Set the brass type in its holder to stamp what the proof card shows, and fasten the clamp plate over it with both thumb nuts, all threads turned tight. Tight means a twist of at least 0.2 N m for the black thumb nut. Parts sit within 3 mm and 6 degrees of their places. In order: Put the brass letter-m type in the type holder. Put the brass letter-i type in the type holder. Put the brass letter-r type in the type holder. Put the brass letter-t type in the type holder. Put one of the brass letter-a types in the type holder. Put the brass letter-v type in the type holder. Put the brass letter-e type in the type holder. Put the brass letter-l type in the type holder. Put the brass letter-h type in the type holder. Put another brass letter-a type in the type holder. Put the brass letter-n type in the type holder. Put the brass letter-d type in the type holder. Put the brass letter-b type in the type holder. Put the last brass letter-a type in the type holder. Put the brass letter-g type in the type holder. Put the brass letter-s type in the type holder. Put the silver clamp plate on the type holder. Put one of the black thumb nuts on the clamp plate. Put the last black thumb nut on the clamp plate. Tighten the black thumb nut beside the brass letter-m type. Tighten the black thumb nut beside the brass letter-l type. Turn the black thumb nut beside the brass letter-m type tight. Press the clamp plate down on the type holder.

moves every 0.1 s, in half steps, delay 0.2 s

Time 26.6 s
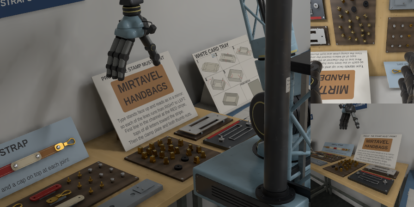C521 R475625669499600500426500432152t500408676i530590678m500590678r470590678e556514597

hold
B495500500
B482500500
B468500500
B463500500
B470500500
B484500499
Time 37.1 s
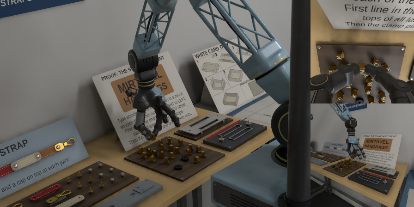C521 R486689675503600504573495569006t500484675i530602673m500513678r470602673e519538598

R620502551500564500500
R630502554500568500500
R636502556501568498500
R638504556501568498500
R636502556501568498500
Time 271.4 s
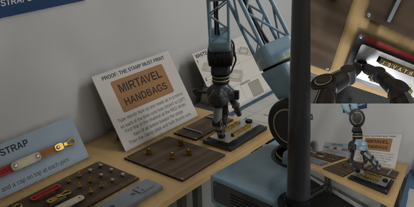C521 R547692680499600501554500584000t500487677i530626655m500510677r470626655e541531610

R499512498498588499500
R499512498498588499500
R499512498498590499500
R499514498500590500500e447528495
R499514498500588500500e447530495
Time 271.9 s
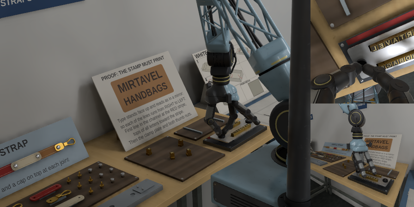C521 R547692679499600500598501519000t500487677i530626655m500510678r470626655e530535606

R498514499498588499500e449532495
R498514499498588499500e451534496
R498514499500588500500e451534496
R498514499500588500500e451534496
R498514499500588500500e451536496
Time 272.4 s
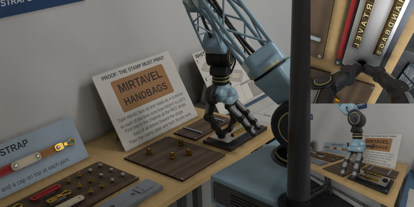C521 R547692679500600500581500441000t500487676i530626655m500510678r470626655e517542603

R498514499500588500500e452538494
R498514499500590500500e454540494
R498514499500590500500t500500499m500501500e456542495
R500514500500586500500m500502501e457542497
R499512502500570500500e465536498
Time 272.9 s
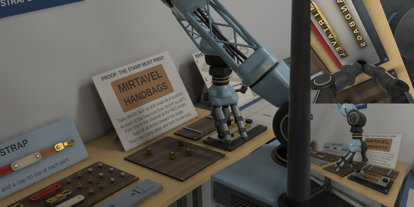C521 R547692679500600500513500401000t500487676i530626655m500510678r470626655e505551600

R499512502500550500500t500501499m500502503e475526499
R499512502500528500500t500502499m500501503e485516502
Rm500500503e493508504
hold
hold
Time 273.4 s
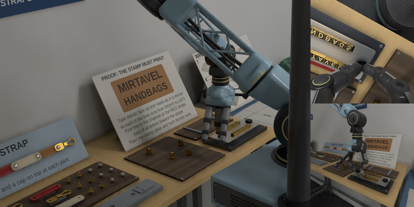C521 R546693679499600499466499406000t500486676i530626655m500509677r470626655e500555599

R499504502
R501496502502498501500
R499494502502482501500t500501500m500502500
R500494500502462501500m500503499
R500496500500440500500m500501499
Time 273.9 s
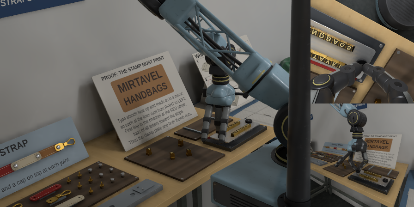C521 R547692679499600500468499405000t500487675i530626655m500510679r470626655e500555598

R502498501500422500500
R500500500502414501500e538468507
R502500501502414501500
R500500500500414500500
R499498502500414500500
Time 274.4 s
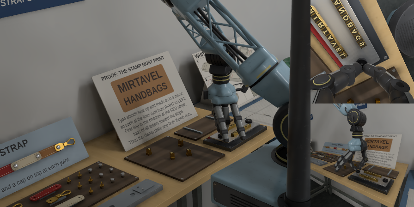C521 R547691679499600500539500408001t500487676i530626655m500511678r470626655e510546600

R500500500500412500500
R500500500502412501500
R502500501502414501500
R502498501500414500500
R500500500500414500500
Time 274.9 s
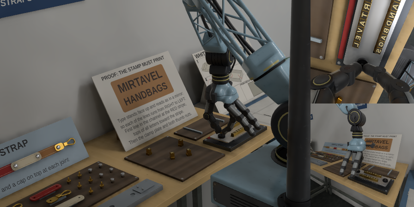C521 R547691679499600500594501466001t500487676i530626655m500511678r470626655e523538603

R499500502500414500500
R500500500500414500500
R500498500499414502500e538484512
R500500500499414502500
R499500502500414500500
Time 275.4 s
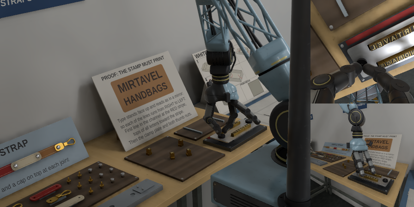C521 R547691679499600500590500544001t500487676i530626655m500511678r470626655e534533607

R500500500500414500500
R501500498499412502500
R500500500499412502500
R499500502500414500500
R498500499502414501500
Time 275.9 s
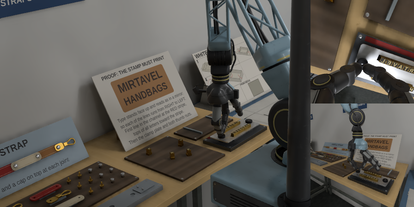C521 R547691680499600500536500593001t500487676i530626655m500511678r470626655e543530609

R500500500502414501500
R502498501499414502500
R498500499498414499500
R500500500500414500500
R501500498499414502500
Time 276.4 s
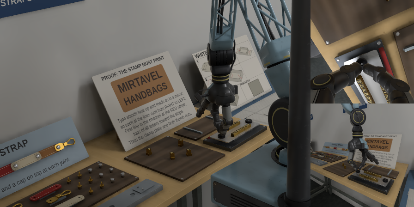C521 R547691680500600500450500587001t500487676i530626655m500511678r470626655e555528613

R501500498499414502500
R500500500500414500500
R498500499502414501500e527498506
R500500500502414501500
R500500500500414500500
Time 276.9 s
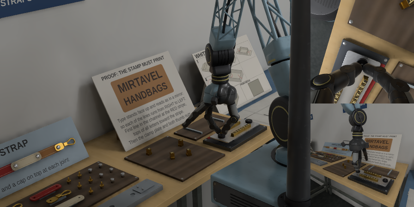C521 R546691679500600500403499523001t500487676i530626655m500511678r470626655e564527616

R500500500500414500500
R501500498499414502500
R501500498499412502500
R502500501500412500500
R500500500500414500500
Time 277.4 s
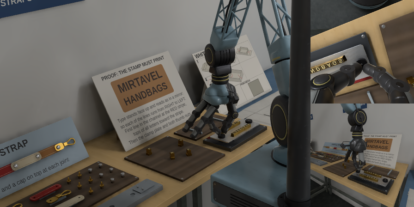C521 R547691679499600500417499445001t500487676i530626655m500511678r470626655e574527618

R500500500500414500500
R501500498500418500500
R501500498500432500500
R500500500500450500500
R500500500499474502500
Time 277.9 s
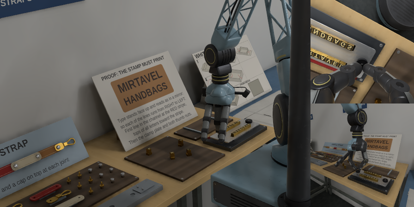C521 R547691679500600500472500404001t500487676i530626655m500511678r470626655e581528621

hold
hold
R500510500
R500518500501504498500
R500514500501520498500
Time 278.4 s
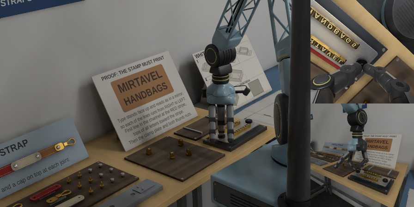C521 R547692679499600500489500401001t500487676i530626655m500511678r470626655e584529622

R500512500502538501500e471502498
R499512502502560501500m500499502e464500495
R499512502500578500500t500502500m500497502
R499512502500588500500t500503499m500496501
R501512502500590500500t500505499
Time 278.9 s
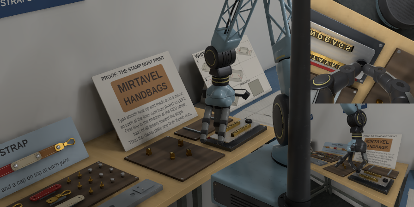C521 R546692679499600500450500414000t500486676i530626655m500510677r470626655e578528621

R501512502501590498500t500506498m500498502
R501512502501590498500
R501514502501588498500
R504514501500588500500
R504514501500588500500
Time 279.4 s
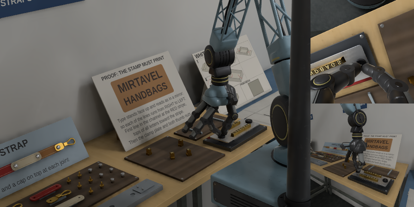C521 R546692679499600500403499478000t500486677i530626655m500509678r470626655e569527618

R504514501501590498500
R504514501499590498500
R504514499499588498500
R504514499499588498500
R502514499499590498500e448512493
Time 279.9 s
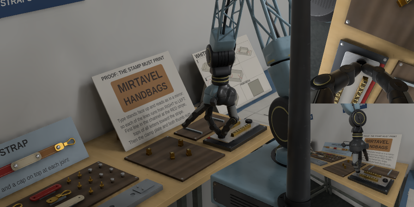C521 R546692680498600501417498556000t500486677i530626655m500509678r470626655e560528615

R502514499499590498500
R503514497499588498500
R503514497499588498500
R501514496499588498500
R501514496498588499500
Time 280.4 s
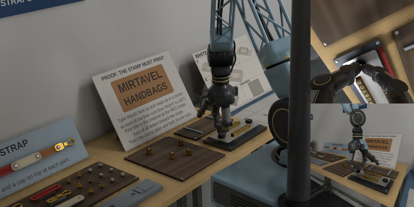C521 R547692680499600501484499599000t500486677i530626655m500509678r470626655e549529612

R501514496498588499500
R501514496498588499500
R499514496498588499500
R499514496498590499500
R499514498498590499500
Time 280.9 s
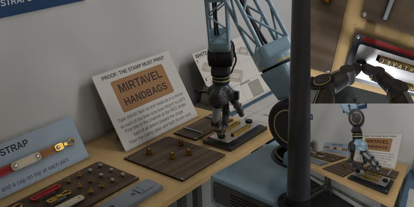C521 R547692680499600502560499580000t500486677i530626655m500509678r470626655e539531609

R499514498498588499500e445526496
R499514498498588501500e447528496
R497514497498588501500
R497514497500588500500
R496514499500588500500
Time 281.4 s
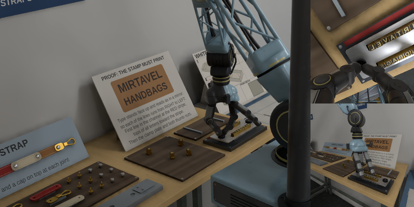C521 R547692679500600501599500510000t500486677i530626655m500509678r470626655e527536605

R496514499499588502500
R498514499499590502500
R498514501499590502500
R496514501500588500500
R498516501500588500500
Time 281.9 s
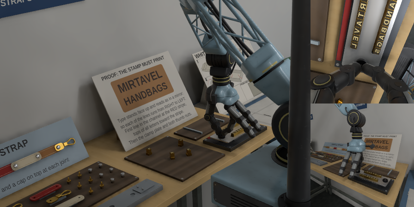C521 R547692679500600500576501435000t500486677i530626655m500509678r470626655e515543602

R498516501500588500500e449542497
R498516501500588500500e449544495
R498516501500588500500e453544496
R498516501502586501500e457542496
R498514501502572501500e465536498
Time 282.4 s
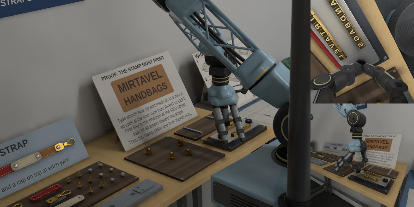C521 R547692679500600500505500400000t500486677i530626655m500509678r470626655e503552599

R499514502500552500500e475530501
R499514502500528500500
hold
hold
R499506502
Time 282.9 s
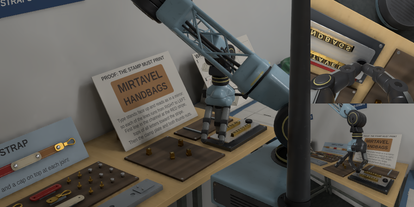C521 R547692679499600500465499406000t500487677i530626655m500509678r470626655e498557598

R499498502502498501500
R499496502502482501500
R500496500500462500500t500499499m500502498
R500496500501440498500t500499500m500502498
R500498500500422500500t500499500m500501499
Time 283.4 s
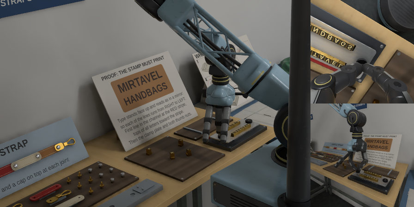C521 R547692679499600500479500402000t500489676i530626655m500510679r470626655e500555598

R502498501500414500500e539466510
R502500501500412500500
R500500500500414500500
R500500500500414500500
R502500501502414501500
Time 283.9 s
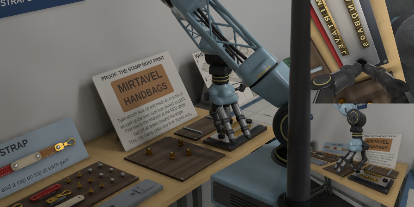C521 R547692679500600500547500412000t500488676i530626655m500511678r470626655e508547600

R500500500500412500500e543472511
R500498500500412500500
R499500502500414500500
R502500501500414500500
R500500500500414500500
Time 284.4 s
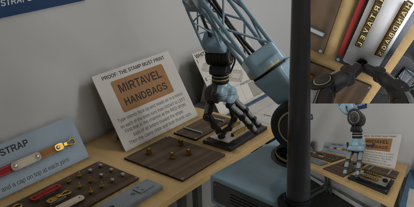C521 R547691679500600501598500481000t500488676i530626655m500511678r470626655e523538604

R500500500500414500500
R500500500500414500500
R500498500499414502500e538484512
R500500500499414502500
R498500499500414500500
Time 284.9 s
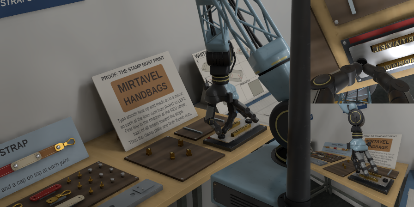C521 R547691679500600501581500558000t500488676i530626655m500511678r470626655e535533607

R500500500500414500500
R500500500500414500500
R499500502500412500500
R500500500500412500500
R500500500500414500500
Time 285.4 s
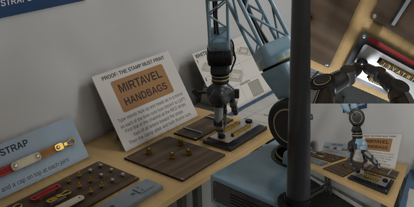C521 R547691680500600501513499599000t500488676i530626655m500511678r470626655e545529610

R500500500500414500500
R498500499500414500500
R500500500500414500500
R500500500500414500500
R500500500500414500500
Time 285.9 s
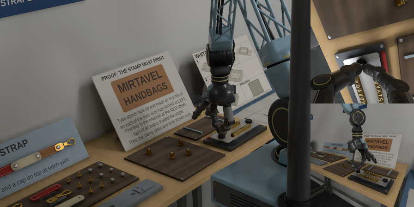C521 R546691680500600501437499577000t500488676i530626655m500511678r470626655e555528613

R501500498498414499500
R501500498498414501500e531498509
R500500500499414502500
R500500500500414500500
R500500500500414500500
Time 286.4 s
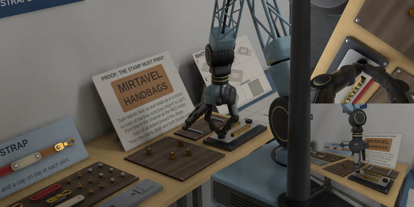C521 R546691679500600500400499507000t500488676i530626655m500511678r470626655e564527616

R500500500500414500500
R501500498500414500500
R501500498500414500500
R500500500500414500500
R500500500500412500500
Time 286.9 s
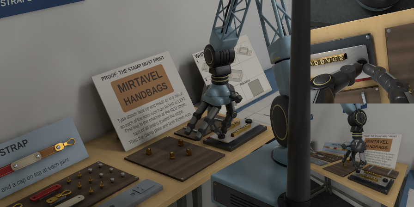C521 R547691679500600501426500433000t500488676i530626655m500511678r470626655e573527618

R500500500499416502500
R502500499499432502500
R502500501500452500500
R500500500500474500500
R498500499
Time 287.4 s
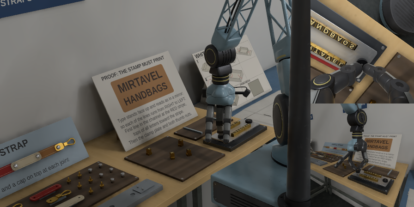C521 R547691679500600501485501401000t500488676i530626655m500511678r470626655e582528621

hold
hold
R500508500
R500516500500504500500
R500514500500518500500
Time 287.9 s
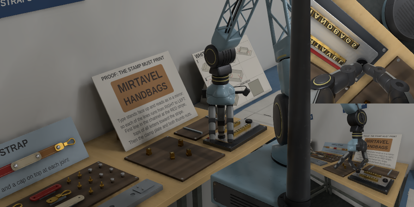C521 R547692679500600501489501401000t500488676i530626655m500511678r470626655e582528622

R501514498500538500500t500498501
R500514500498562499500t500497502
R500514500498578499500t500496503m500499501
R500514500500586500500
R499514498500588500500t500494503m500498501e454504494
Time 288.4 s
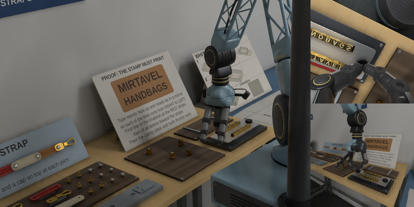C521 R547692679500600501449500414000t500488675i530626655m500511678r470626655e577528621

R500514500498590499500t500493504
R500516500498590499500
R500516500499588502500
R500516500499588502500
R501516498500588500500t500499499m500501499
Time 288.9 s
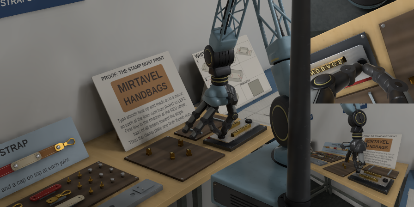C521 R546692679500600501403500478000t500488676i530626655m500509679r470626655e567527617

R501516498498588499500
R501516498499590502500t500498498
R500514500499590502500m500501500
R501512498500588500500t500498501m500501501
R501512498500588500500t500499503m500502503
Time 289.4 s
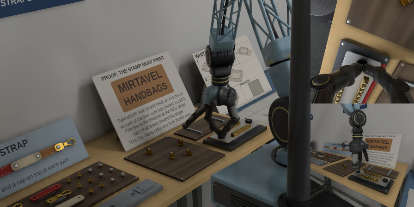C521 R547693680500600501417499556000t500487674i530626655m500510677r470626655e558528615

R501512498500588500500t500499505m500501503e454510494
R501512498500588500500t500501504
R498514499500588500500t500500504m500502502
R498516499500588500500
R499518502500588500500t500497499m500500499
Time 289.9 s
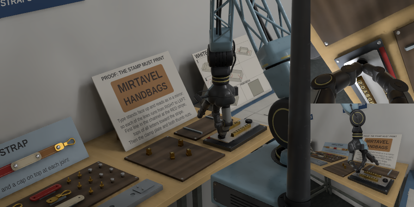C521 R547692679499600500484500599000t500490677i530626655m500511679r470626655e548529612

R499518502501590498500t500494497
R499518502501590498500t500491498
R500514500502588499500t500491498
R499512498501588498500m500502501
R497512497500588500500t500496502m500504503
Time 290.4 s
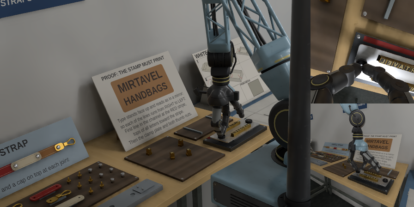C521 R547693680499600500561500579000t500485673i530626655m500509676r470626655e537533609

R497510497500588500500t500503502m500505503e448524491
R499510496500588500500t500506502m500504503e445526490
R497510497498588499500
R499510498498588499500m500504503
R499510498500588500500t500504500
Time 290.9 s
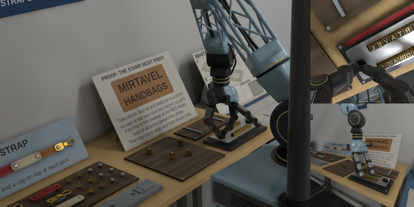C521 R547693680500600500599500511000t500485676i530626655m500509676r470626655e525538606

R497510497500588500500t500505500
R497512497500590500500t500506500
R499512498500590500500
R499512498500588500500t500505499m500503503
R499512498498588499500t500504498e450542493
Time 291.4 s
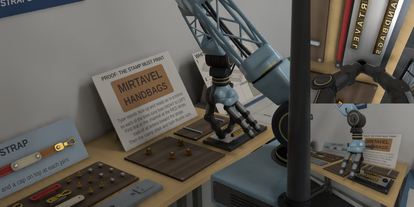C521 R547693679500600501576501435000t500488677i530626655m500510677r470626655e513544602

R499512498498588499500e450544493
R499514498500588500500e452544494
R499514498500588500500e456544495
R498514499500586500500e459542496
R498512499500570500500e467536498
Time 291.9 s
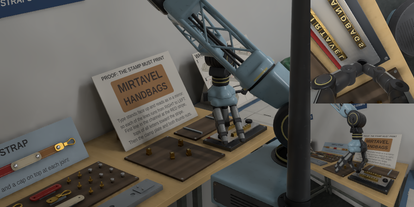C521 R547693679500600500513500401000t500488677i530626655m500509677r470626655e503552599

R498512499500550500500t500499498m500503501e475528499
R498512499500528500500m500504502
Rt500499497m500505503
hold
Rt500501500m500504503
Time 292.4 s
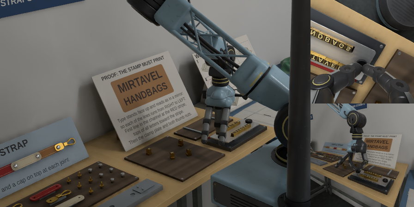C521 R547693679500600500466500406000t500486675i530626655m500509676r470626655e496559598

Rt500502502
R499502502t500503503
R499494502500498500500t500504503
R500494500500482500500t500501501m500504503
R501494498500462500500t500500499m500503502
R500496500500440500500t500499497m500499500
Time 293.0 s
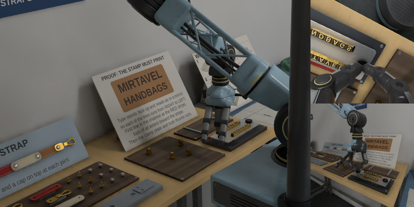C521 R547693679500600500466500406000t500488677i530626655m500511678r470626655e496558598

R500498500500422500500t500499496m500498498e534466506
R500500500500414500500t500499499m500497498
R500500500500414500500
R500498500500414500500e543466511
R502498501500414500500t500500501
